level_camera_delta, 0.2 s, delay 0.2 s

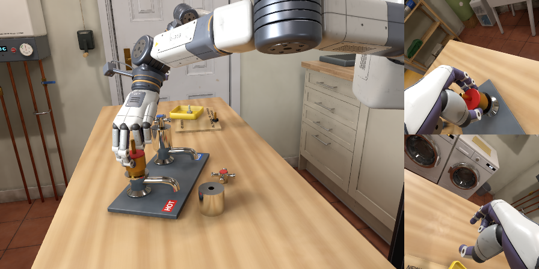R -165 185 1087, -3 100 -2, -100 -3 3, 30, tips 15 15 124, 15 78 125, 6 44 74, -10 40 66, -21 39 60. L -156 270 604, 0 100 0, 29 0 96, 34, tips 15 -21 124, 24 -69 126, 5 -70 125, -10 -43 56, -22 -42 51. Base. Camera 368, -1 35 94, 100 4 0

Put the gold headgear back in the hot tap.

R499500500500500500500t500500500i501500500m500500500r500500500l500500499 L501501503500616499485t501480495i498510498m501510497r500500500l501500500 B500500500
